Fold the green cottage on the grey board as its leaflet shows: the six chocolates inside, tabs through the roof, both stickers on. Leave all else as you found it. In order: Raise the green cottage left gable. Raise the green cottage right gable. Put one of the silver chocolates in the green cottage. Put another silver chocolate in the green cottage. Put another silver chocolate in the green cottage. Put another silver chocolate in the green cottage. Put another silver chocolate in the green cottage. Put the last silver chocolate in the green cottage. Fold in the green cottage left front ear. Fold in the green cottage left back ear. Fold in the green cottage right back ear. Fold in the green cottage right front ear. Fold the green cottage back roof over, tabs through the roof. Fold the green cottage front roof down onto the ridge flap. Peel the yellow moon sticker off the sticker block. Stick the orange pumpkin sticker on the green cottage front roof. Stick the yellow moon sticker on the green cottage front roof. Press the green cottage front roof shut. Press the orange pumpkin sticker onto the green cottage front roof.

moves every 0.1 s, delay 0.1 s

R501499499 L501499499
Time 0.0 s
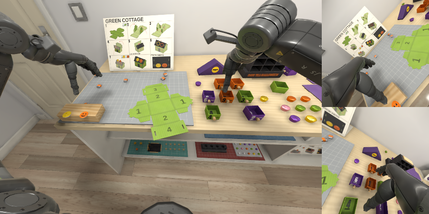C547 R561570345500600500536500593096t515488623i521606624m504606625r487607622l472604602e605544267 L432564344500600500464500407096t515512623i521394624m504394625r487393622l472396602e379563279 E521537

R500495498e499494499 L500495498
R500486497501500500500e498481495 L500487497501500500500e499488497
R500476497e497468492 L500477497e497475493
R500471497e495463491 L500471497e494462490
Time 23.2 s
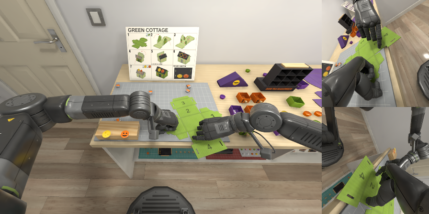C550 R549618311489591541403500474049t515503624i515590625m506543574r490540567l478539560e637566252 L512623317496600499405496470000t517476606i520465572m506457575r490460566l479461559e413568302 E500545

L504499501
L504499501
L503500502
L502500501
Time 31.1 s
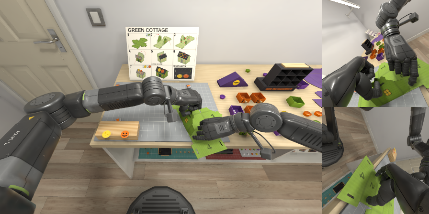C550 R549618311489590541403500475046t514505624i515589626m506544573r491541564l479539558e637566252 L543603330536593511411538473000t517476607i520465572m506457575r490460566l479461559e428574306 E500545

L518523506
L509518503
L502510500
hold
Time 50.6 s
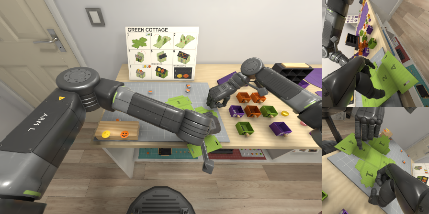C550 R570616345503600500402503483002t517524606i520538577m506544575r490540566l479539560e620569282 L544610311489590541403499475049t515497625i515410625m506457574r490460566l478461560e452555311 E500545

R499509499 L499516499500499500500
R499512500 L500519499
R499510500i500499499 L500517499
R499506499 L499511499
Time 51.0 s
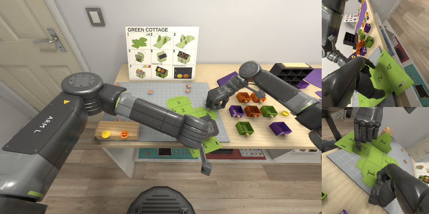C550 R570620345503600500402503483001t517524606i520536572m506544575r490540566l479539560e619571282 L544617311488591541403499474049t515497625i515410625m506457574r490460566l478461560e452560310 E500545

R499501499
hold
hold
R499503500
R499506499 Li501500501
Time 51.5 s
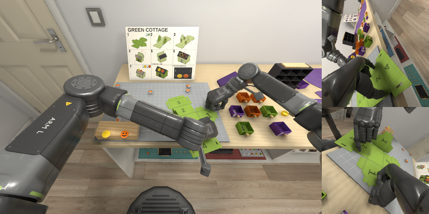C550 R570621345503600500402503483000t517524606i520535572m506544575r490540566l479539560e619571282 L545618311489590541403500474049t514497625i514410625m506457574r490460566l478461560e452561311 E500545

R497505498
R496501498 Lt502499500
R495499498 Li501501500
R495499498 Lt501492500i501508500m500500499r500500499l501500499
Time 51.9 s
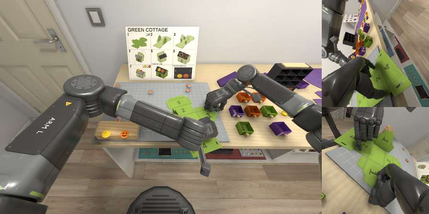C550 R569623345503600500402503483000t517524606i520535572m506544575r490540566l479539560e619572282 L545618311489590541403500474049t514497625i514410626m506457574r490460566l478461560e452561311 E500545

R495499498 L499503499t502484500i502517500m500500497r500500497l501500497
R495499498 Lt502479499i502521499
R495499497 L498503499t502487500i502513500m500500497r500500497
R495499497 Lt502498500i501503500m500500497r500500497l501499497
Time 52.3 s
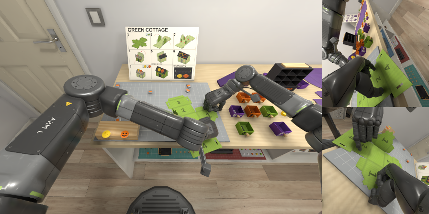C550 R567623345503600500402503483001t517524606i520535572m506544575r490540566l479539560e618572282 L545618311489590542403500474029t514483624i515422625m506457571r490460563l479461557e452561311 E500545

R496499498 Lt502506501i501495501m500500497
R497498499 Lt501509500i500493500m500500497r500500497
R498492499e502494500 Lt501510500i500491500m500500497r500499498l500500498
R497485499 Lt501509500i500490500m500499498
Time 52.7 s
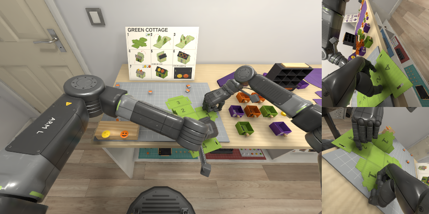C550 R566623344503600500402503483001t516523607i520535572m506544575r490540566l479539560e619572282 L545618311489590541403500474031t514486624i515423625m506457568r490460560l479460555e452561311 E500545

R496480499 L498503500i501490500m500500501r500499500l500500501
R495479498 Lt502505500r500499502
R493479497 Li501494500m500500503l500500503
R492479497 Lt502504500m500500503r500500503
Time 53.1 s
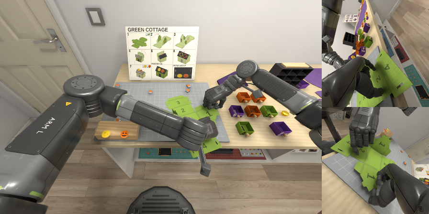C550 R565614344503600500402503483001t516523607i520535572m506544575r490540566l479539560e619569283 L545618311489590541403500474041t514492624i514416625m506456568r490459561l479460555e452561310 E500545

R490481496 Li501495500m500500503
R490484496 Ll500501501
R493490497 Lm500500502r500500501l500501501
R497495498
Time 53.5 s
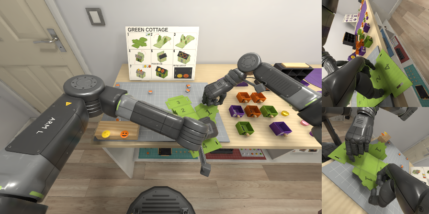C550 R562608343503600500402503483001t517524607i520535572m506544575r490540566l479539560e619567283 L545618311489590541403500474044t513494624i514414625m506456571r490459563l478461557e452561311 E500545

Lr500500501l501500501
hold
hold
R507499501
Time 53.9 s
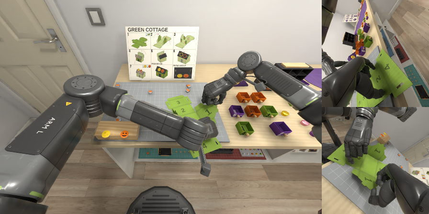C550 R561608342503600500402503483001t517524607i520535572m506544575r490540566l479539560e619567283 L545618311489590541403500474045t513494624i514412625m506456572r490459564l479461558e452561310 E500545

R515501502
R516506502 Lt502502500r500500501
R513512501 Lm500500501
R510516500
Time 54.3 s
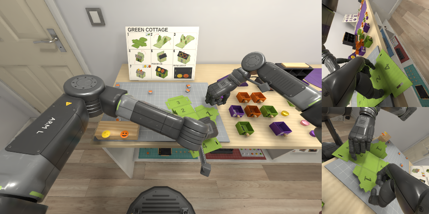C550 R567611343503600500402503483001t517524607i520535572m506544575r490540566l479539560e620568282 L545618311489590541403500474045t513494624i514412625m506456573r490459565l479461558e452561310 E500545

R508518500
R506519499e502504496
R503518498501501500500
R496514496
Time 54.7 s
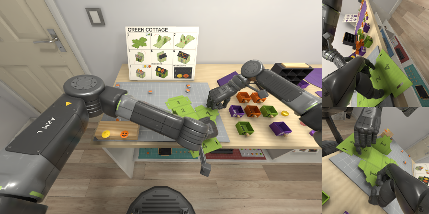C550 R570619343503600500401503483001t517524607i520535572m506544575r490540566l479539560e621570280 L545618311489590541403500474045t513495624i514412625m506456573r490459565l479461558e452561310 E500545

R489508494
R486495494
R487484495500500501500
R486473495499500507500
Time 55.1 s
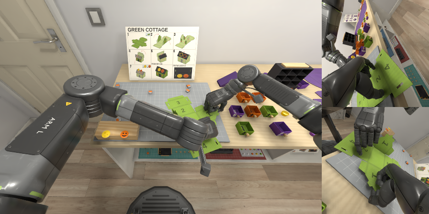C550 R566618341502600501401502484001t517524607i520535572m506544575r490540566l479539560e621570280 L545618311489590541403500474045t513495624i514412625m506456573r490459565l479461558e452561310 E500545

R484468494498500513500
R480468492497500515500
R477471491497500515500
R472475490497500514500e500500500
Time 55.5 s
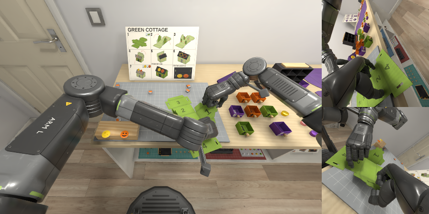C550 R556605338481598497403481484001t517524607i520535572m506544575r490540566l479539560e622570279 L545618311489590541403500474045t513495624i514412625m506456573r490459565l479461558e452561311 E500545

R469480489498500513500
R466488487498500513500
R464496486498500513500
R464505486498500510500
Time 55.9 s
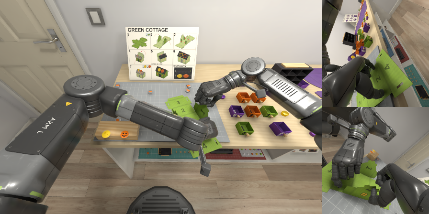C550 R544601334466594494408465485001t517524607i520535572m506544575r490540566l479539560e621573279 L545618311489590541403500474045t513495624i514412625m506456573r490459565l479461558e452561311 E500545

R467512488
R473519490500500502500
R480522492e495509501
R489518495
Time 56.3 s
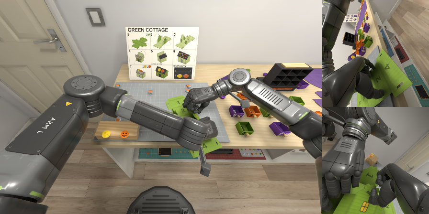C550 R532608330461592494409461485001t517524606i520535572m506544575r490540566l479539560e619578280 L545618311489590541403500474046t513495624i514412625m506456573r490459565l479461558e453561311 E500545

R496511498500500500500
hold
hold
hold
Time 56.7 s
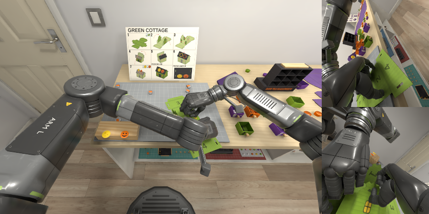C550 R531611330461592493409461485000t517526605i520535572m506544575r490540566l479539560e618579280 L545618312489590541403500474046t513495624i514412625m506456573r490459565l479461558e452561311 E500545

hold
hold
hold
hold
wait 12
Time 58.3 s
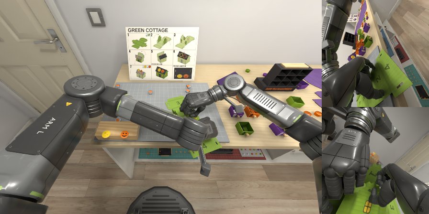C550 R531611330461592493409461485000t517526605i520535572m506544575r490540566l479539560e618579280 L545618311489590541403500474046t514495624i514412625m506456573r490459565l479461558e452561311 E500545

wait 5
R500499500
R504491501
R509481503
R519473506
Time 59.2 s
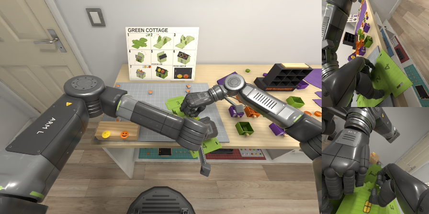C550 R533609330461592493409461485000t517525606i520535572m506544575r490540566l479539560e619578279 L545618311489590541403500474046t514495624i514412625m506456573r490459565l479461558e453561311 E500545

R527474509 L498502499
R534483512500500499500 L498499499
R537494512500500498500 L498494499
R533495511500500497500e505490498 L499487499
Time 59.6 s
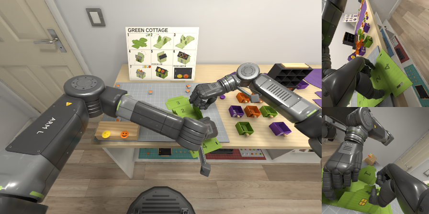C550 R546601335462592494409462485000t517524606i520535572m506544575r490540566l479539560e621574278 L544618311488590541403499474047t515496624i515411625m506456573r490459565l479461558e452561310 E500545

R525489508501500497500 L499480499t500501500i500498500m500500501r500501501l500500501
R513477504501500497500 L499478499
R504470501 L499481499l500500501e500486501
R499477499 L499488499
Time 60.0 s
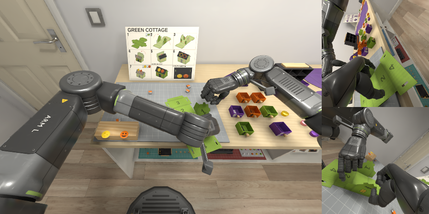C550 R554593337465594495408465485000t517524606i520535572m506544575r490540566l479539560e622569278 L544610311489590541403500474048t515496624i515410625m506456574r491460566l479461559e452556311 E500545

L499495499
hold
hold
hold
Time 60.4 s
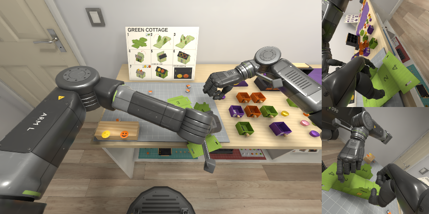C550 R554591337465594494408465485000t517524606i520535572m506544575r490540566l479539560e622569279 L545609311488590541403499474048t515496624i515410625m506456574r491460566l479461559e452554311 E500545

hold
Ri500500501
Rt501498504i500499513
Rt501489513i500512540
Rt501476517i499543552
Rt499469513i496568538
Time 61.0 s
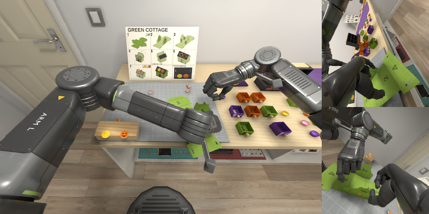C550 R554591337465594494408465485015t518514619i520546611m506544575r490540566l479539560e622569279 L545609311488590541403499474048t515496624i515410625m506456574r491460566l479461559e452554311 E500545

Rt499475505i495557514
Rt498487500
Rt498494499i498511497
hold
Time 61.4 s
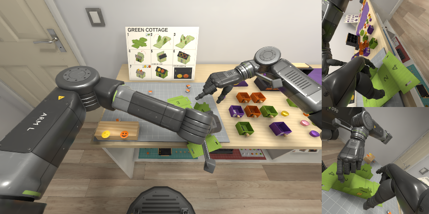C550 R554591337465594494408465485070t516488623i515603625m506544575r490540566l479539560e622569279 L545609311488590541403499474048t515496624i515410625m506456574r491460566l479461559e452554311 E500545

hold
hold
R502488499500503499500 L494487504500499499500t500497500i500505500
R505479499499507498500 L488476512499498499500t500492500i500510500
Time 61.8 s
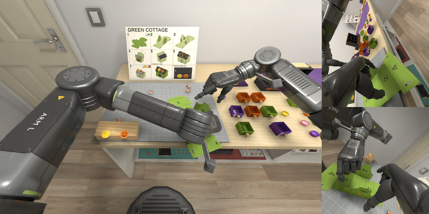C550 R554588337466594495407465487072t515487623i515606624m506544575r490540566l479539560e623568278 L543606312489591541404500473046t515495624i515412625m506456574r491460566l479461559e451554311 E500545

R510475499499512496500 L480470523499496499500t500488500i500513500
R514480499499516495500 L476472531499495500500t500489500i500506500
R517484500498518495500 L475475538499494500500t500496500i500505500
R519488500497519495500 L478479542498493499500t500498500e479487497
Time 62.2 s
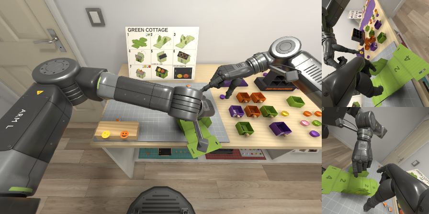C550 R560582337471596499405471506072t515488623i515606624m506544575r490540566l479539560e628563273 L535596324486591539405500468031t515485624i515421625m506456574r491460566l479461559e441548311 E500545

R520490500497519495500 L481485546498493499500t500502500i500501500
R520492500497518495500 L485488548499493499500t500496500i500505500m500500499r500500499
R520494500497518495500 L491493550499493499500t500499500i500501500m500500501r499500500
R520494500497518495500 L496496552499493499500t500497500i500502500m501500500
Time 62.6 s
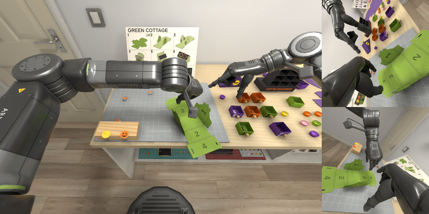C550 R569579338478597501408478532072t515488623i515606624m506544575r490540566l479539560e633560265 L530592344484592535409500458027t515483624i515425625m506456574r490460566l479461559e436546310 E500545

R521495500496518496500 L502501551499493500500t500499500i500499500m500500501
R521496501496518496500 L507505550499493499500i500499500
R522497501495519496500 L513510548499493499500e534507502
R521498500495518496500 L517514545499494499500e541509501
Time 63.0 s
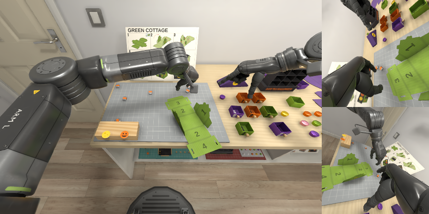C550 R579578339484599500420487559072t515488623i515606624m506544575r490540566l479539560e635557259 L533595367481594530414499448027t515482624i515424625m506457575r490460566l479461559e446549311 E500545

R521498500495518497500e505492488 L522518542500494499500e547513497
R521498500495518497500 L523523537500495499500e553517494
R522498501495519497500 L521526527501497499500
R521500500494518498500 L516527517501498499500
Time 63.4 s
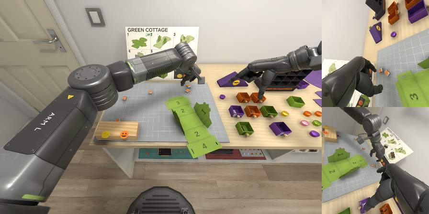C550 R587578339487599497436494576072t515488623i515606624m506544575r490540566l479539560e637554255 L540603380480594527418499443027t515482624i515424625m506457575r490460566l479461559e465555309 E500545

R520500500495516499500 L508518508
R517500500496512499500 L503506502
R510499500498507499500
hold
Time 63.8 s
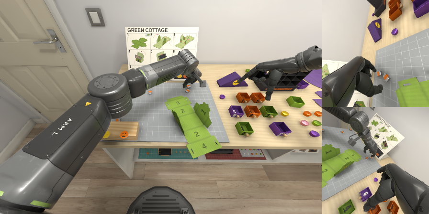C550 R595578339487599493451500587072t515488623i515606624m506544575r490540566l479539560e638554253 L543608383480594528418500443027t515482624i515424625m506457575r490460566l479461559e471558307 E500545

hold
R499499499
hold
L499499498500498500500
L499500499500494500500
L500503499500490500500
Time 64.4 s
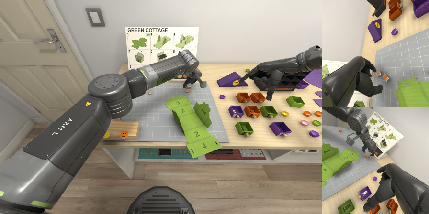C550 R595578339487599493451500587072t515488623i515606624m506544575r490540566l479539560e638554252 L543608383480594527419500441027t515482624i515424625m506457575r490460566l479461559e472558307 E500545

L500506499501486500500
L501510498501486500500
L501514499500490500500
L500517499500494500500
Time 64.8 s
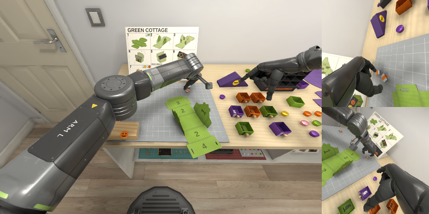C550 R595578339487599493451500587072t515488623i515606624m506544575r490540566l479539560e638554253 L543612383475594524431500428027t515482624i515424625m506457575r490460566l479461559e477559305 E500545

L499516499
L499512498
hold
hold
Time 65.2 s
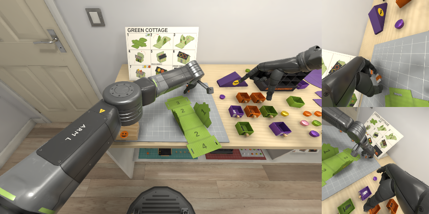C550 R595578339487599493451500587072t515488623i515606624m506544575r490540566l479539560e637554253 L544618383474594523433500425027t515482624i515424625m506457575r490460566l479461559e479562304 E500545

hold
Lt500497500i500502500
Lt500495500i500504500
Li500504500
Lt501495500i500504500
Lt501495500i500504500
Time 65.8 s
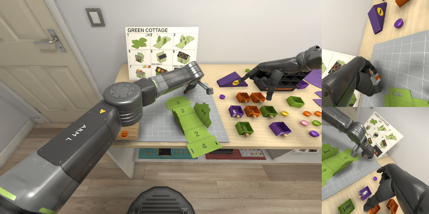C550 R595578339487599493450500587072t515488623i515606624m506544575r490540566l479539560e638554253 L544618383474594523433500425022t515479625i515427625m506457575r490460566l479461559e479562304 E500545

Li500504500
Lt501495500i500504500
Lt500494500i499504500
Li499504500
Lt501494499i500504500
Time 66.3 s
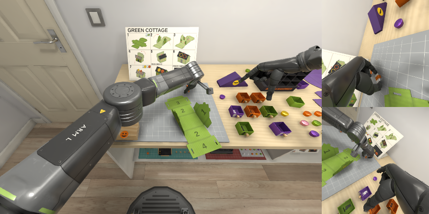C550 R595578339487599493451500587072t515488623i515606624m506544575r490540566l479539560e638554253 L544618383474594523433500425015t514475625i515432625m506457575r490460566l479461559e479562304 E500545

Li501505500
Lt501494499i501504499m500500499
Lt501491498i501508498m500500497r500499498l500500498
Lt501487497i502511497r500500497
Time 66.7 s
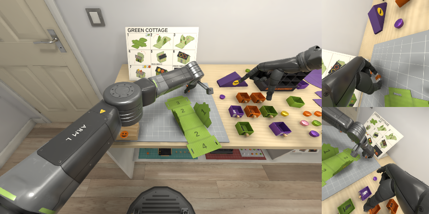C550 R595578339487599493450500587072t515488623i515606624m506544575r490540566l479539560e638554253 L544618383474594523433500425013t515473625i515434625m506456574r490460566l479461559e479562304 E500545

L498498499t501491498i501507498m500500497l501500497
L498493499t501495499i501504499m500500497r500500497
L499487499i500504499m500500497r500500497l501499498
L499476499m500500497l500500498
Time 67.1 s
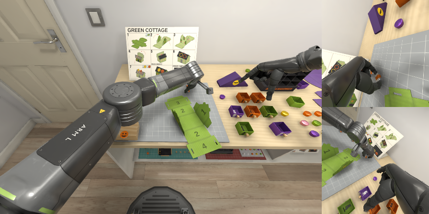C550 R595578339487599493450500587072t515488623i515606624m506544575r490540566l479539560e637554253 L543617383474594523433500425012t515472624i516434625m506456570r490460562l479461556e478561304 E500545

L499470498m500500497r500499498l500499498
L499477498
hold
hold
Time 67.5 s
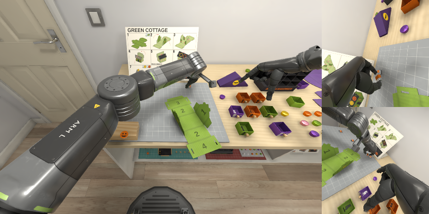C550 R595578339487599493450500587072t515488623i515606624m506544575r490540566l479539560e638554253 L544608383474594523433500425012t515472624i515434625m506456567r490459560l479460554e477557305 E500545

L499499499
hold
L498495496500498500500
L497489490500493500500e497489501
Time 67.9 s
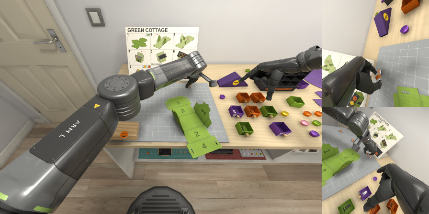C550 R595578339487599493450500587072t515488623i515606624m506544575r490540566l479539560e637554252 L543608382474594523434500425012t515472624i515434625m506456567r490459560l479459554e477557305 E500545

L495485484500488500500
L493486478500484500500
L492489474500482500500t500493498i501507498r500499499l500500499e495496502
L492492471500481500500t500492498i501508498m500499498r500499498e498500501
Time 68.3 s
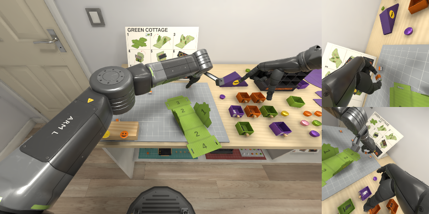C550 R595578339487599493450500587072t515488623i515606624m506544575r490540566l479539560e638554253 L541603374470594517451500413012t515472624i515434625m506456567r490459560l479459554e473552307 E500545

L492494471500480500500t500491498i501509498l500499498
L492496470500480500500t501490498i501510498m500499497r500499498
L491498469499481501500t501489497i501511497r500499498l500499498
L491499468499481501500
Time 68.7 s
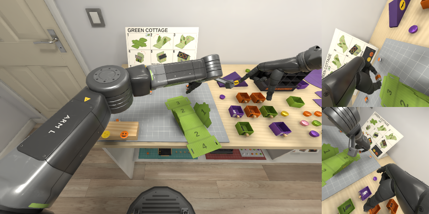C550 R595578339487599493450500587072t515488623i515606624m506544575r490540566l479539560e637554253 L538602362467594509476501403012t515472624i515434625m506455564r490458557l478458552e473552307 E500545

L492500468499481500500i502511497m500500499r500499498
L492502468500480500500
L491504468500480500500e509502498
L491506468499481501500e509503497
